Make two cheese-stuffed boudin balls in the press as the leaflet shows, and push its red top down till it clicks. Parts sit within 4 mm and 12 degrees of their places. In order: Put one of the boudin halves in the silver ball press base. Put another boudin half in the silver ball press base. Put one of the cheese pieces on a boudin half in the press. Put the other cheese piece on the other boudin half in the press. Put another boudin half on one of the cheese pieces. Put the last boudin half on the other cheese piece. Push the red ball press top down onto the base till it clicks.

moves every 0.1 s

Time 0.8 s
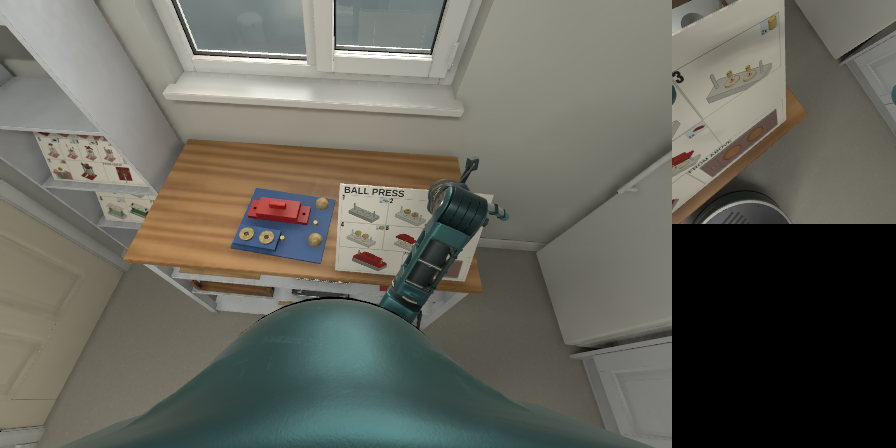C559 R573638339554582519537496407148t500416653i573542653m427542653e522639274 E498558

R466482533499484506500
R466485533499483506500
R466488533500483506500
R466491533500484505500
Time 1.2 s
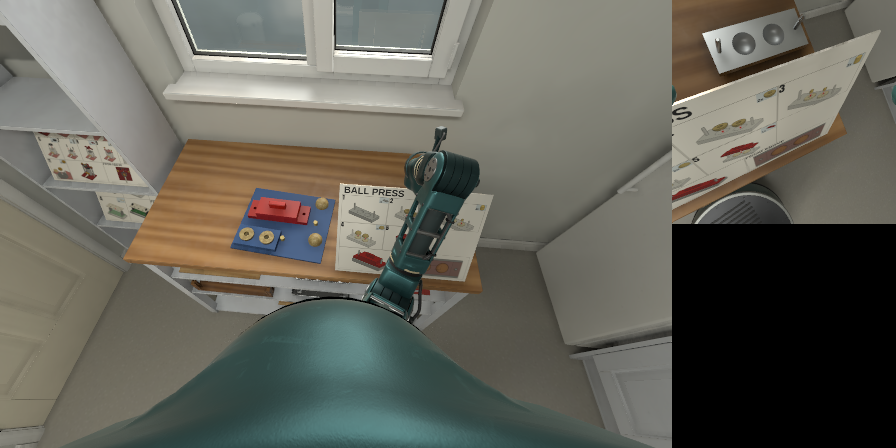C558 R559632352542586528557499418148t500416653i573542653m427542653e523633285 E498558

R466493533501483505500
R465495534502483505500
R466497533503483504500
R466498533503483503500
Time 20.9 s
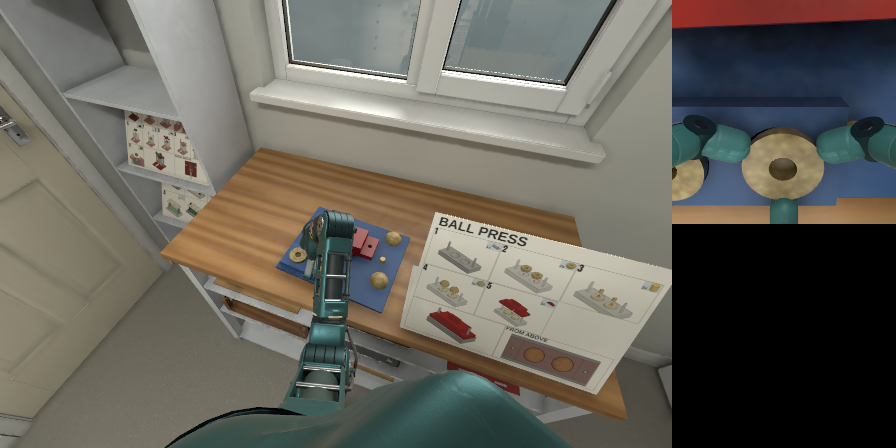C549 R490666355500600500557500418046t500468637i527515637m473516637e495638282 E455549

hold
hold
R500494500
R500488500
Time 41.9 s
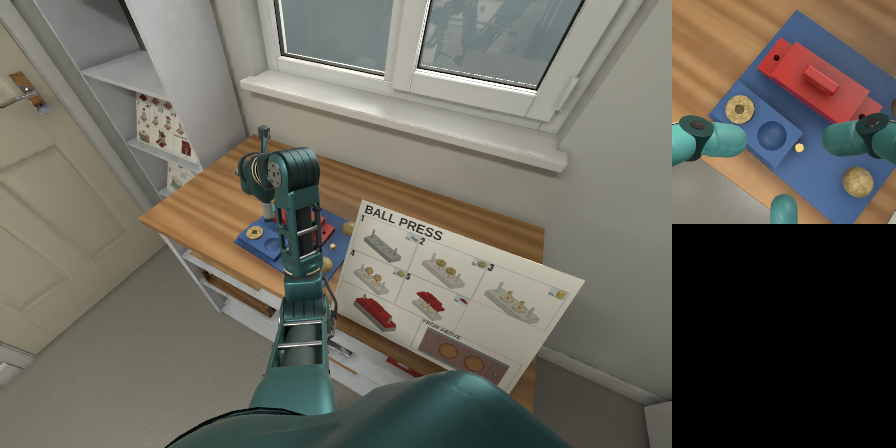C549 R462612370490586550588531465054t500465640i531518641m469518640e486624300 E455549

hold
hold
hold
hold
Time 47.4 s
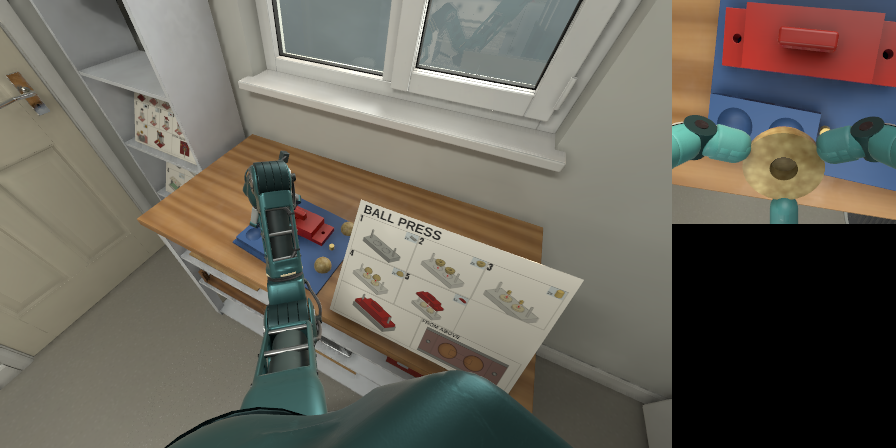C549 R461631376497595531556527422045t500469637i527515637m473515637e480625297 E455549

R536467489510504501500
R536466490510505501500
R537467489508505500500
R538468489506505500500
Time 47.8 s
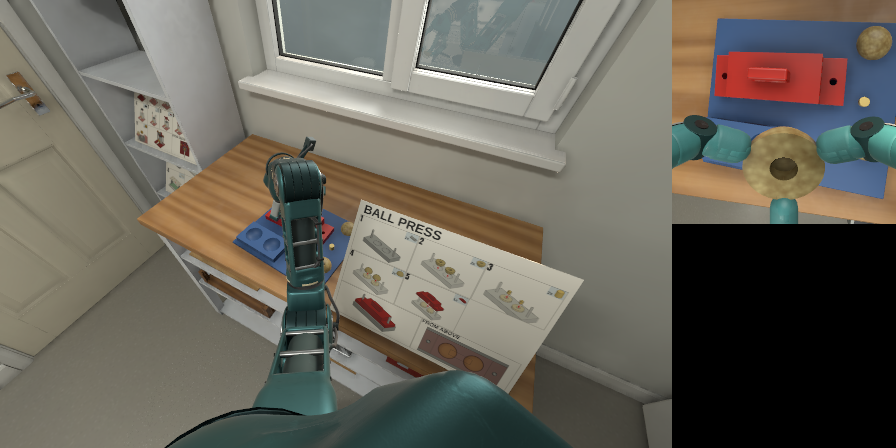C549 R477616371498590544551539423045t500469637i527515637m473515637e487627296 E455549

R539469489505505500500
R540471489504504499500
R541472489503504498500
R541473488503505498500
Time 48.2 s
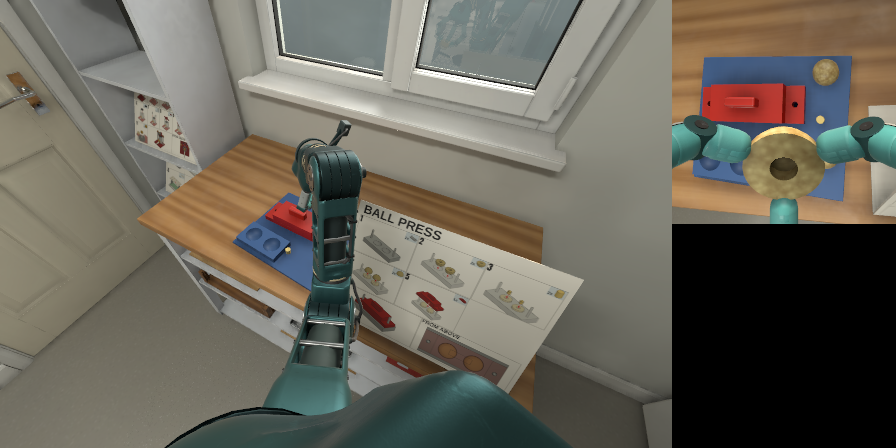C549 R495603367502587550546543422045t500469637i527515637m473515637e497623300 E455549

R540474487502505499500
R540476488501504499500
R535480490501504499500
R525486492500503499500
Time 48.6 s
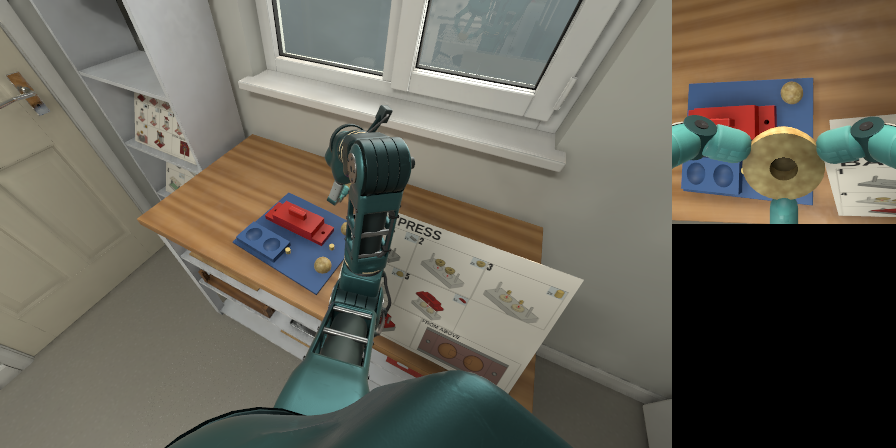C549 R511594362507585552541545421045t500469637i527515637m473515637e509617303 E455549

R514491495500502499500m501499500
R505496498m501499500
Rm501499500
R500500500m502498499
Rm502498499
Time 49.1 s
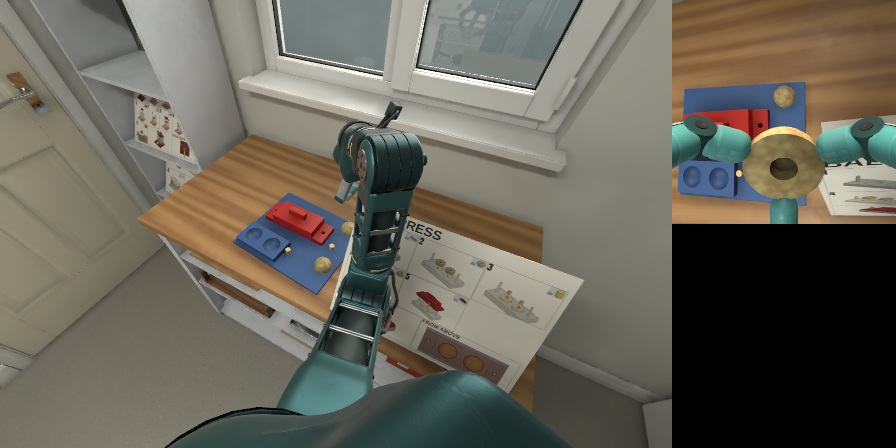C549 R513592361508585552541544420046t500469637i527515637m473516637e512616304 E455549

Rm502498499 B499500502
Rm501498499 B495500506
Rm501498499 B488500513
Rm501498499 B482500520
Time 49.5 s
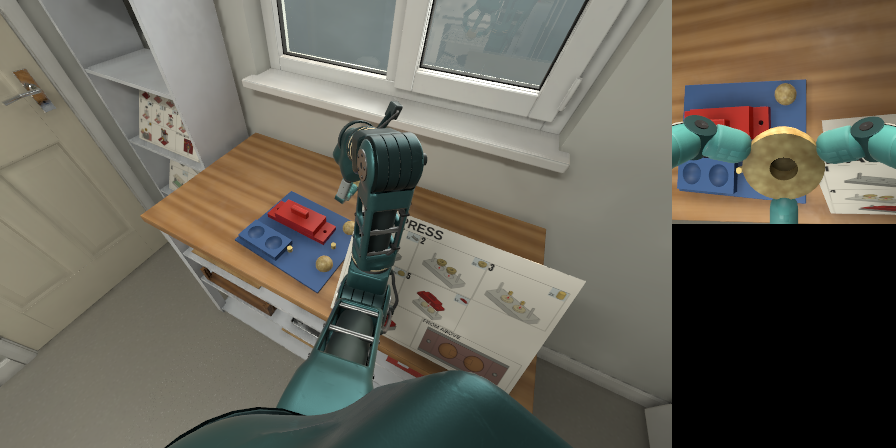C549 R514593360508585551541544420045t500469637i527515637m473516637e512615303 E455549

R501499498m501498499 B476499527
Rm501498499 B471499533
B466499537
B460499544
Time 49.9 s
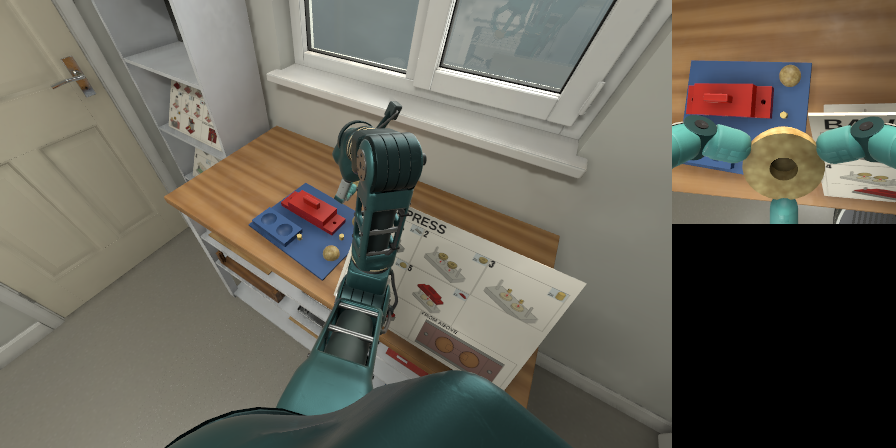C549 R513592361508585552541544420045t500469637i527515637m473516637e512616303 E455549

Rm501498500 B455498552
R501499498m501498500 B450497558
Rm501498500 B446497562
R500500499i499499500m502498499 B443497565
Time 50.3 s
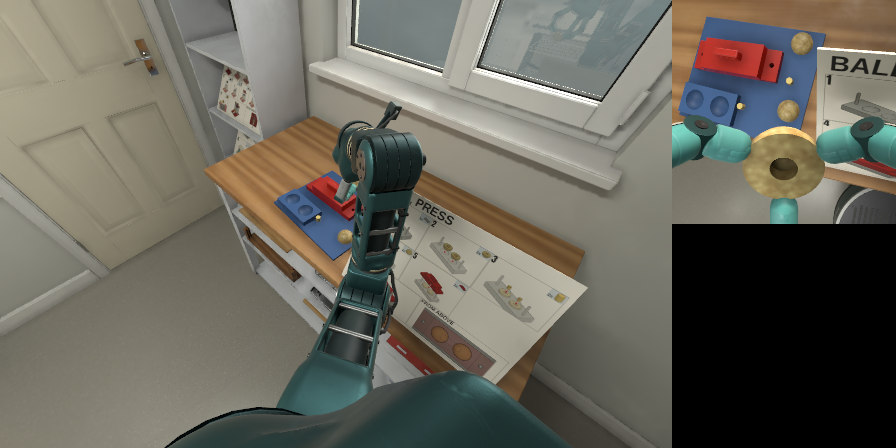C549 R513592361508585552541544420046t500469637i527515637m473516637e512616304 E455549

R500500500m502498499 B439496570
Rm502498499 B436496574
Rm501498499 B433495577
Ri498499499m501498499 B432495579
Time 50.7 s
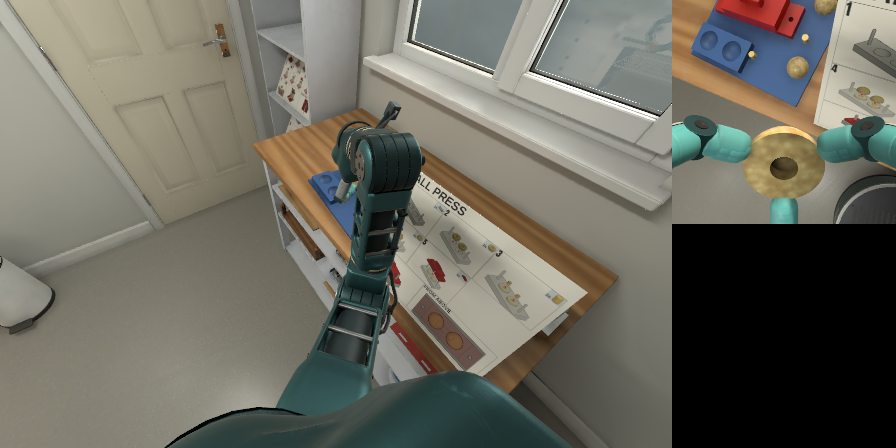C549 R513593361508585552541544420046t500469637i527516637m473515637e512616301 E455549

R501500500500499500500m501498499 B431495580
Rm501498499 B429494581
Rm501498499 B428494583
Rm501498499 B429494581
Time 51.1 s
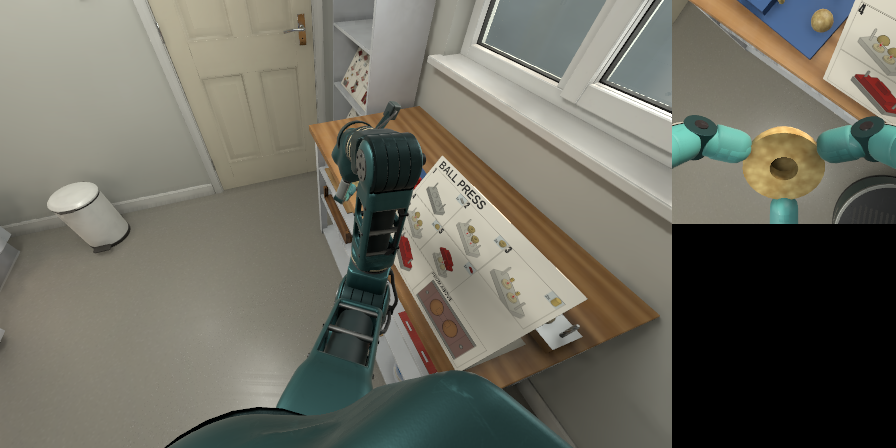C549 R513593361508585552542544421046t500469637i527516637m473515637e512616301 E455549

Rm501498499 B429494580
B430494579
Rm501498500 B431494578
Rm501498500 B434494576
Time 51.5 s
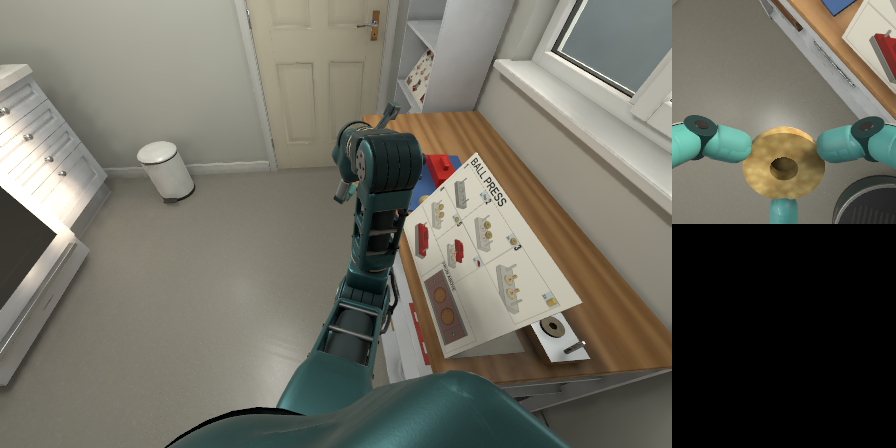C549 R513592361508585552542544421046t500469637i527516637m473515636e512616301 E455549

Rm501498500 B436495572
R500500501m501498499 B439495568
Rm501498499 B442496565
Rm501498499 B446496560
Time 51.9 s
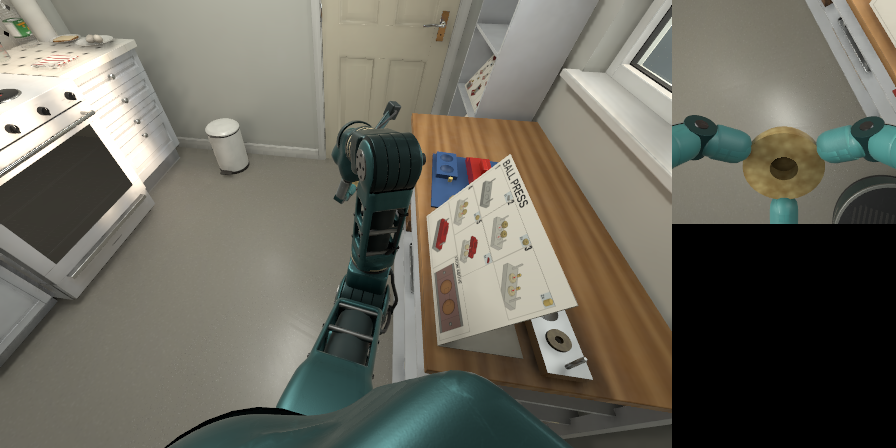C549 R513592361508585552542544421046t500469637i527516637m473516637e512616304 E455549

Rm501498499 B450496555
Rm501498499 B455497549
R500500501m501498499 B460498541
Rm501498500 B465498536
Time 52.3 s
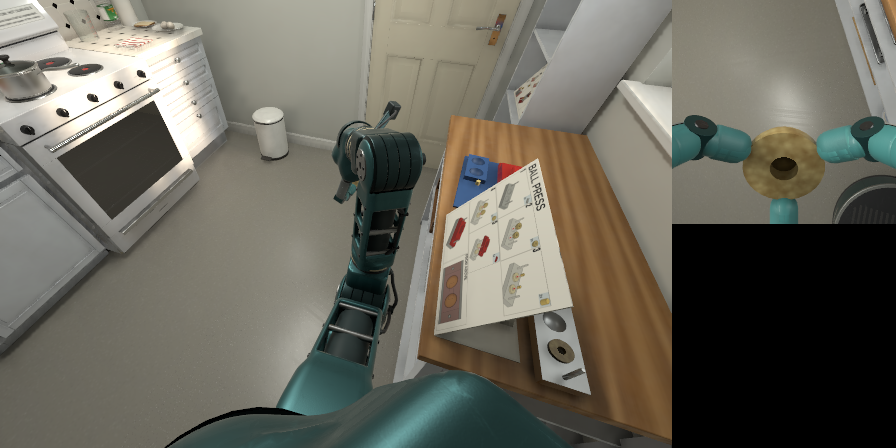C549 R513592361508585552542544421046t500469637i527516637m473515637e512616304 E455549

R501501501m501498500 B471498530
Rm501498500 B476499523
R500501501500501500500m501498499 B482499515
Rm501498499 B488499510
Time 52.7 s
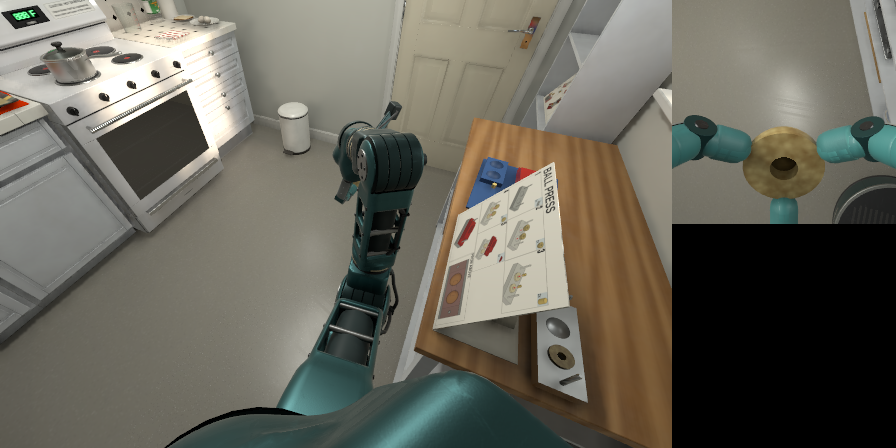C549 R513592361508585552541545420046t500469637i527516637m473516637e512616304 E455549

Rm501498499 B494499505
R499500501m501498499 B498499499
Rm501498499 B501499491
Rm501498499 B501499480
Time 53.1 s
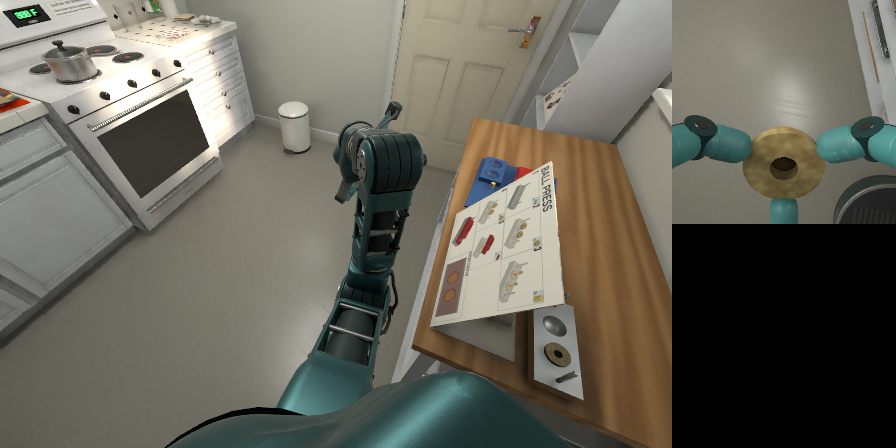C549 R514592361508585552541544420046t500469637i527516637m473515637e512616304 E455549

B500499470
B500499459
R502499499m501498500 B500499449
Rm501498500 B500499441
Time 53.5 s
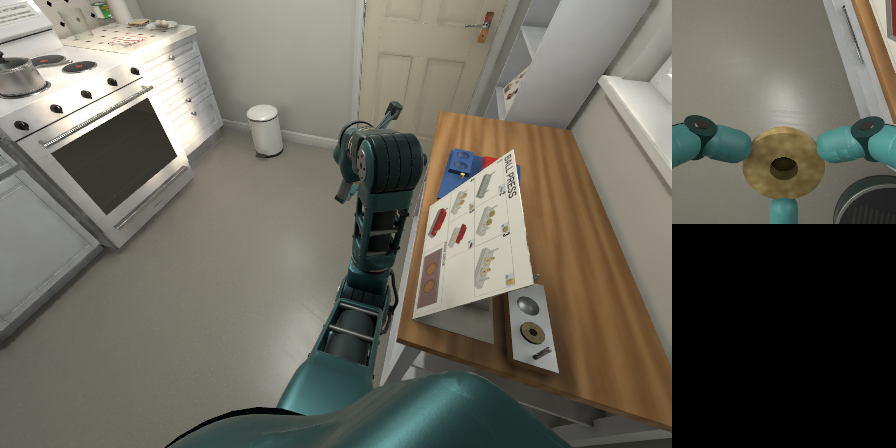C549 R514592361508585552541544420046t500469637i527516637m473515637e514616303 E455549

B499499434
R501500500m501498499 B499499428
Rm501498499 B499499424
Rm501498499 B500499423
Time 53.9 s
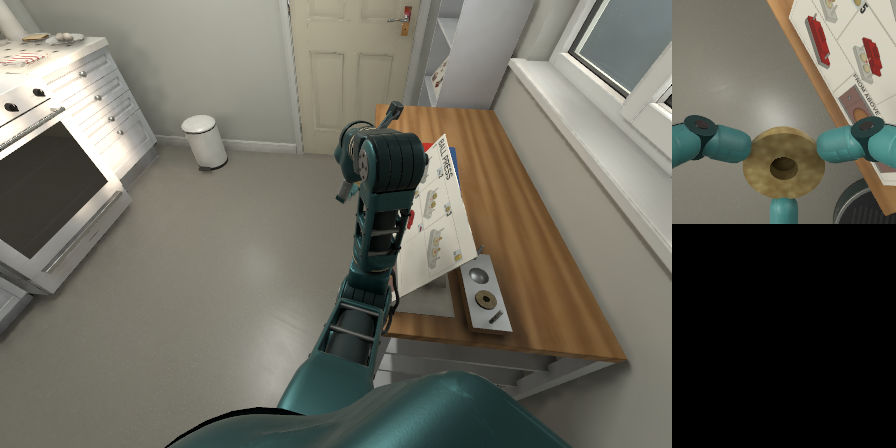C549 R514592361508585552541544420046t500469637i527516637m473516637e512616303 E455549

Rm501498499 B499499423
Rm501498499 B499499424
Rm501498499 B499499426
Rm501498499 B499499431
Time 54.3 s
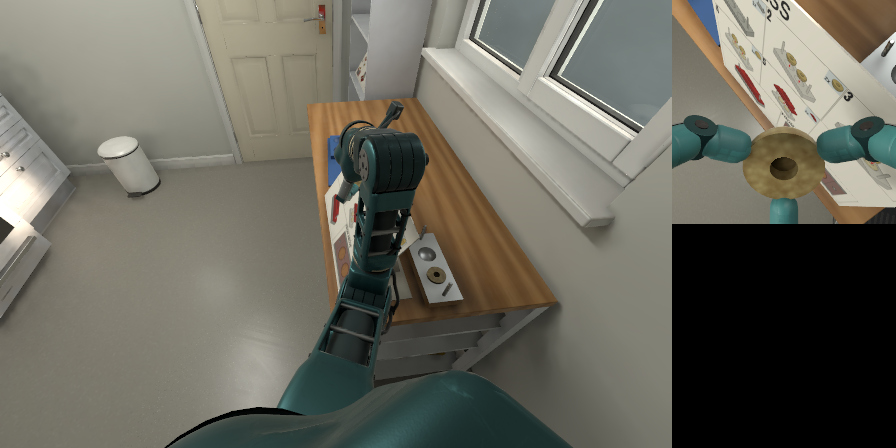C549 R514592361508585552541544420046t500469637i527516637m473515637e512616303 E455549

B499499438
B499499445
Rm501498500 B498499454
R499500500m501498500 B498499464
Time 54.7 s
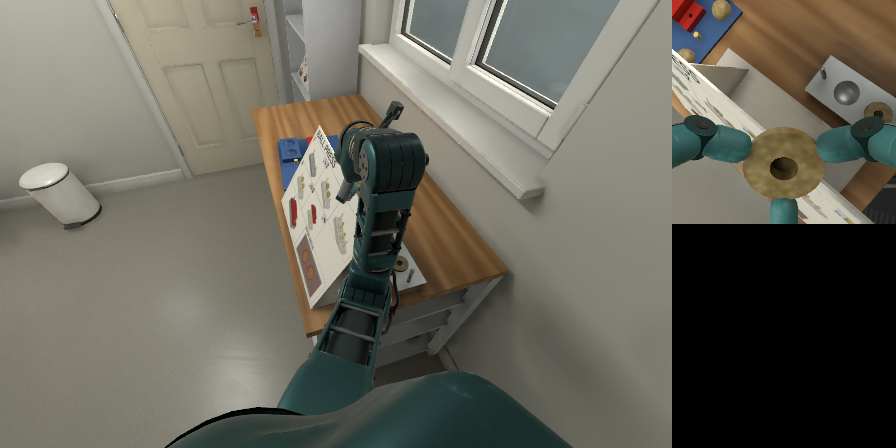C549 R514592361508585552541544420046t500469637i527516637m473515637e512616303 E455549

Rm501498500 B499499473
R499500500m501498499 B499499485
R497500500m501498499
Rm501498499
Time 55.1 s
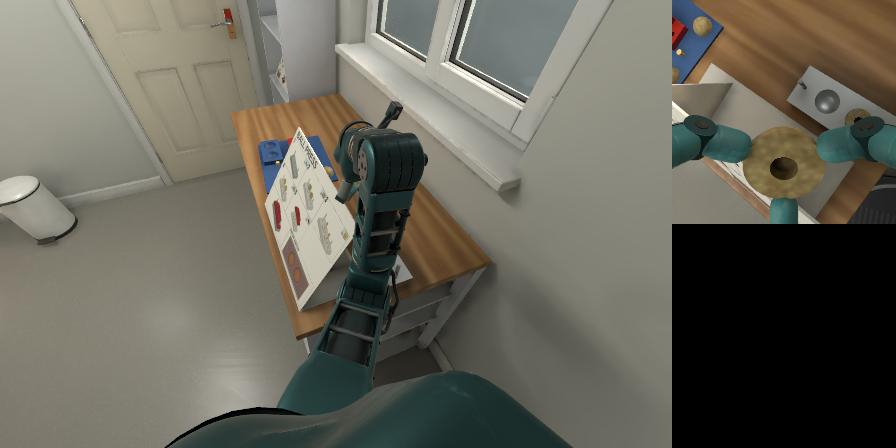C549 R513593361508585552541544420046t500469637i527516637m473516637e512616303 E455549

Rm501498499
Rm501498499
Rm501498499
hold
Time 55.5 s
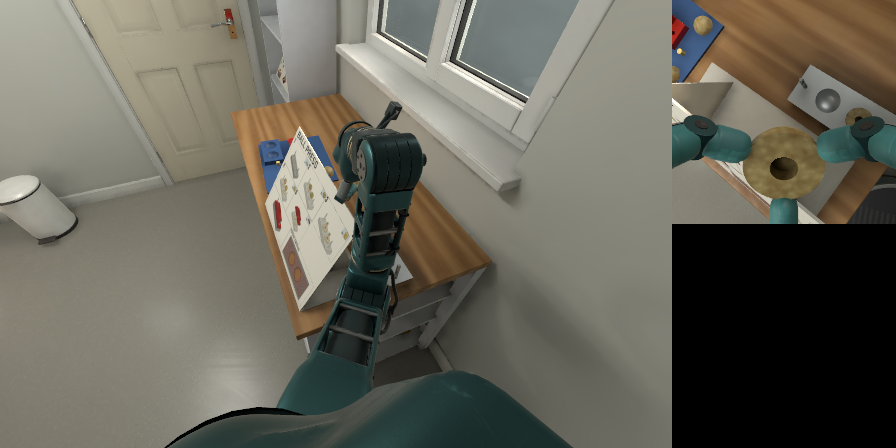C549 R513592361508585552541544420046t500469637i527516637m473515637e512616304 E455549

hold
R508505505497498499500m501498500 B500500500
R517512510494495499500m501498500
R524522515491493499500
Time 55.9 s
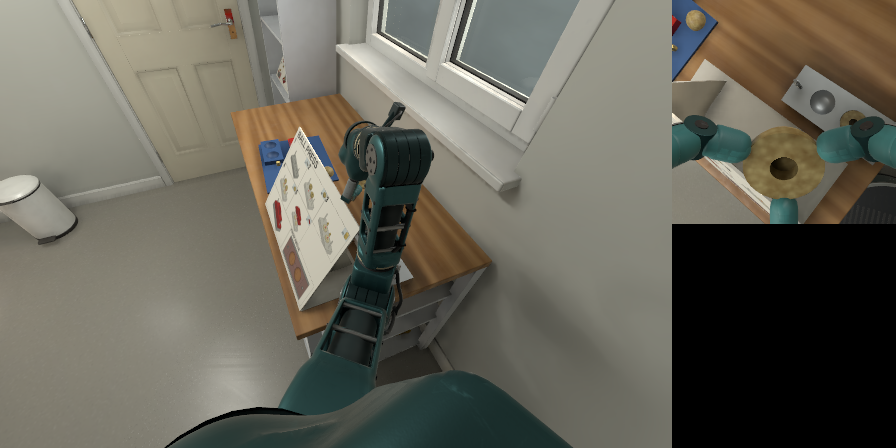C549 R517595363507588548544540420046t500469637i527516637m473516637e515615303 E455549

R526532518488491498500m501498499
R522540516487489498500m501498499
R515545514487489498500m501498499
R510548512487489498500m501498499
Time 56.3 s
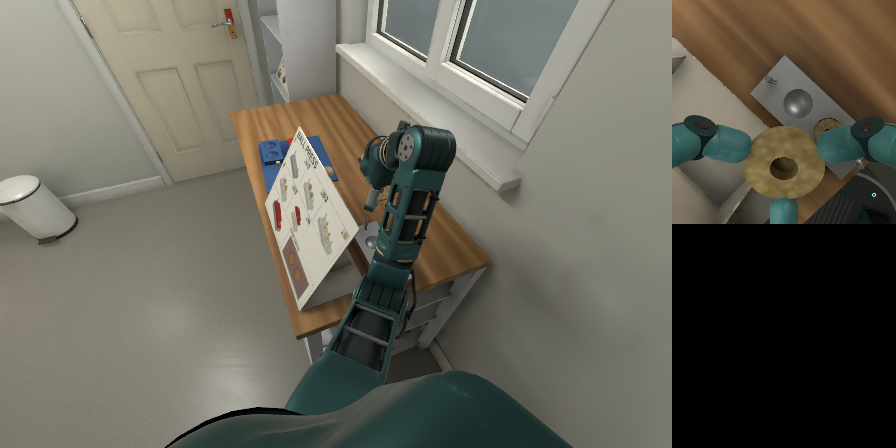C549 R526612369503595531557523421046t500469637i527516637m473516637e518615302 E455549

R506549510487489499500m501498499
R504550509487490499500m501498499
R502550509487490500500m501498499
R501549507488491500500m501498499
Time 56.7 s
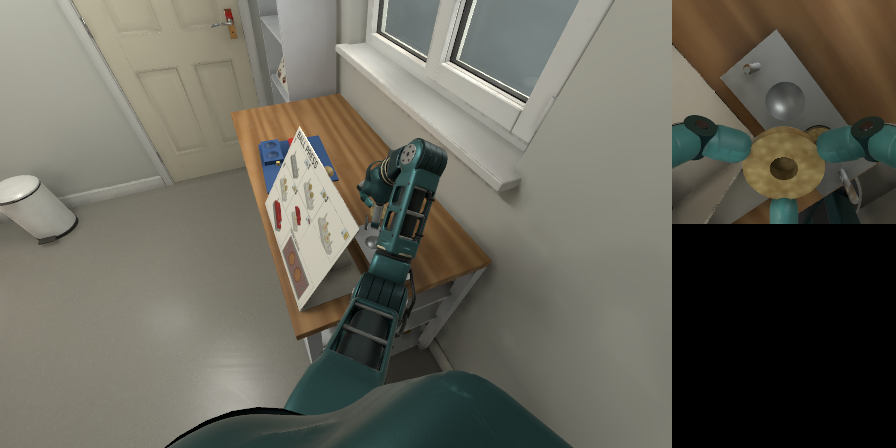C549 R528632373501599513568509427046t500469637i527516637m473515637e518613303 E455549

R500546505490493500500
R500536503494496500500m501498500
R500524501498498500500m501498500
R500512500m501498500
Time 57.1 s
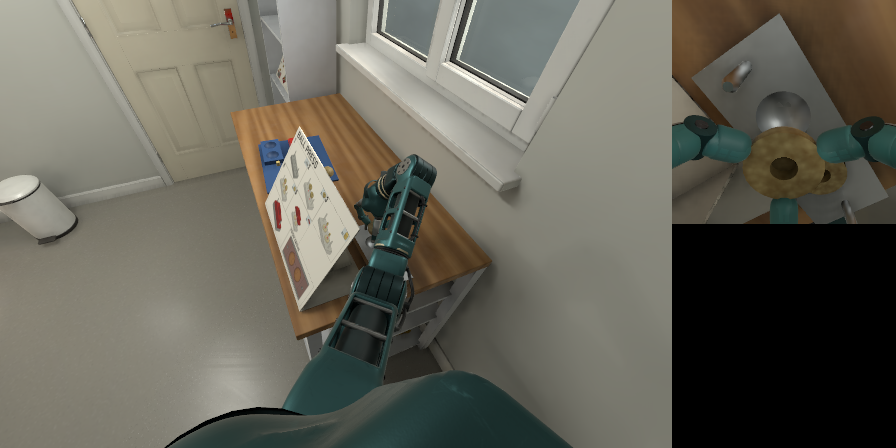C549 R528650374500600500575500433046t500469637i527516637m473516637e518612304 E455549

R500504499500500500500m501498499
Rm501498499
Rm501498499
R500501500m501498499
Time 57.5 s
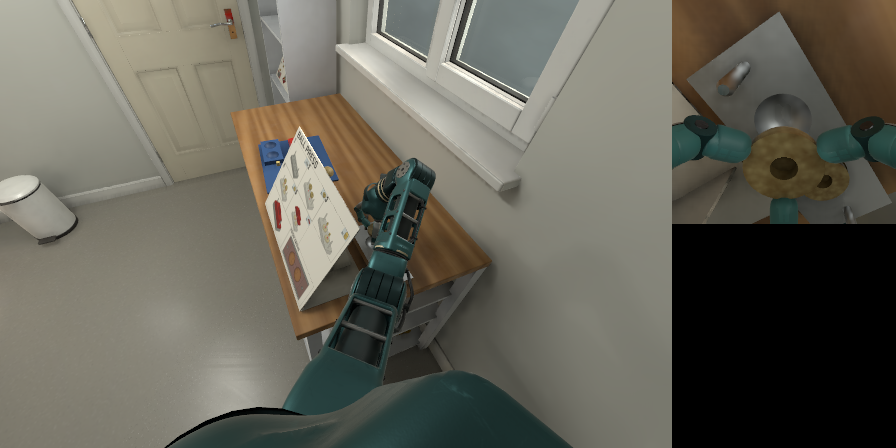C549 R528652374500600500575500434046t500469637i527516637m473515637e518612304 E455549

R500509501m501498499
R500519501m501498499
R499524501m501498499
R499524501
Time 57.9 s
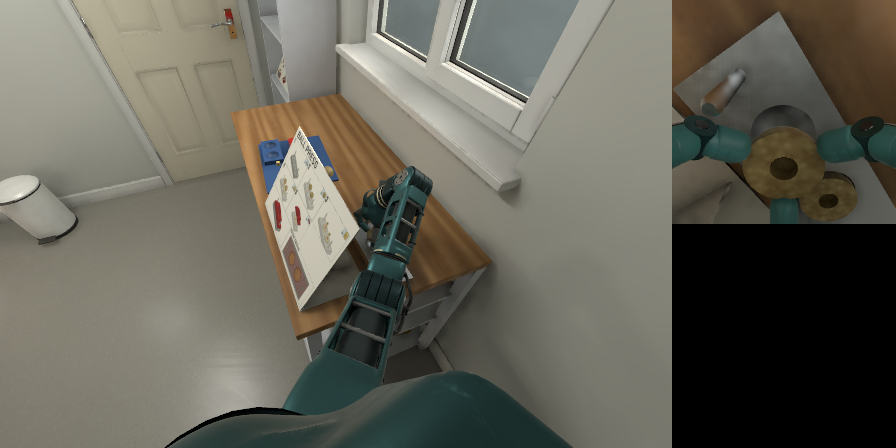C549 R528659375500600499575500434046t500469637i527516637m473515637e517614303 E455549

R500519501
R500513500m501499500
R500504500i499500500m500499500
R500498500t500499500i501500500m499500500
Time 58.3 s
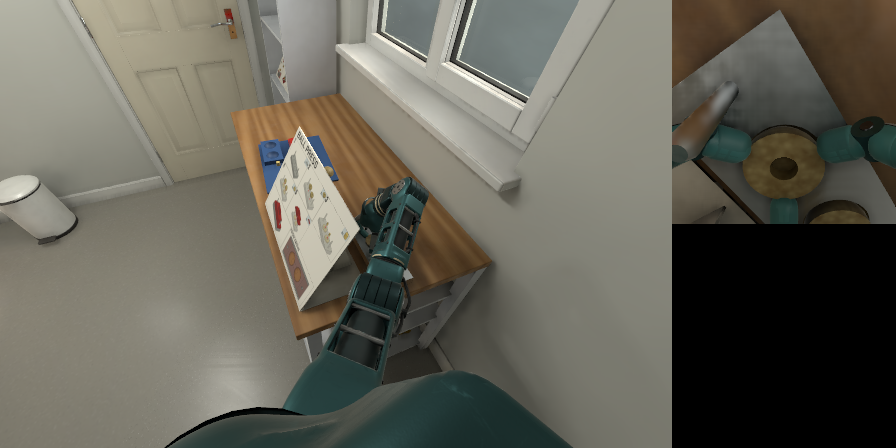C549 R528665375500600499575500434046t500469637i527516637m473516637e517615302 E455549

Rt500498500i501501500m499501500
Rt500497500i502501501m498501501
Rt500497502i503501503m498501503
Rt500496504i503502504m497502504
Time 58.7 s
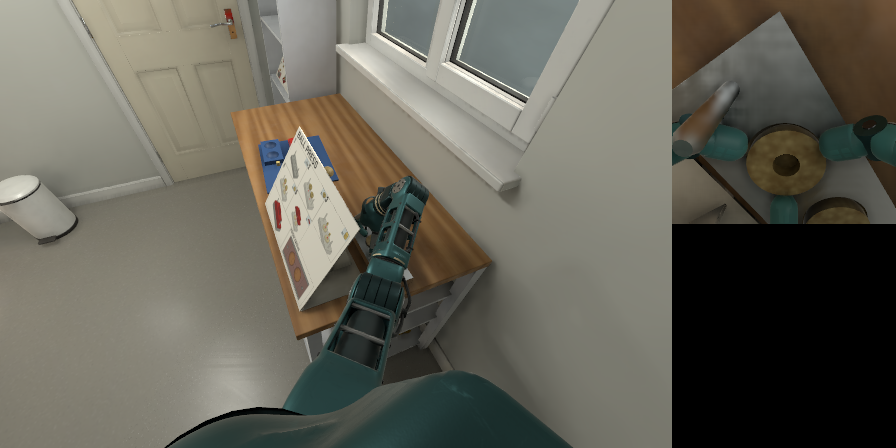C549 R528664375500600500575500434050t500466638i529517638m471517638e517614303 E455549

hold
Rt500499502
R500498500
R500490500
